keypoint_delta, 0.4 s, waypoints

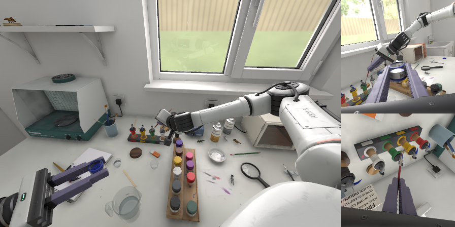R -55 416 534, -39 57 72, -76 -64 9, 5. L -197 330 213, 82 0 57, 57 0 -82, 36. Base. Head -35 34. Camera 582, 0 56 83, 100 0 0

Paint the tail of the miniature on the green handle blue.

R506492499496497501503503500 L500500500479500529520500471 B500500500
